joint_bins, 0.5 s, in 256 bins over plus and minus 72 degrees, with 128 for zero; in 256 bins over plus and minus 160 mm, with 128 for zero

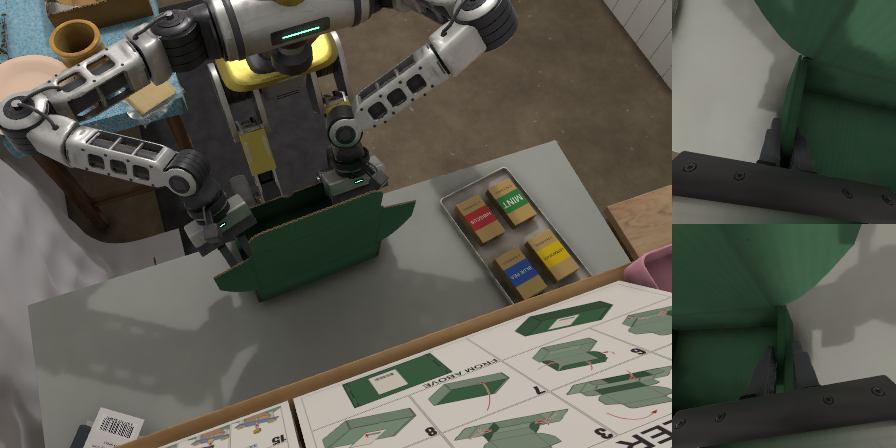R joints 102 73 -101 127 -110 60 49, 457 -244 865, 56 18 -81, 22 -97 -7, 22. L joints 118 8 -119 111 -103 64 107, 442 -2 833, 50 1 -86, 2 -100 0, 9. Torso joints 269. Base. Camera 859 -235 1821, -39 17 -90, 37 93 1

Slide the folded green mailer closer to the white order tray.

129 143 136 119 174 108 63 23 128 136 125 128 126 125 121 0 128 128 128 128
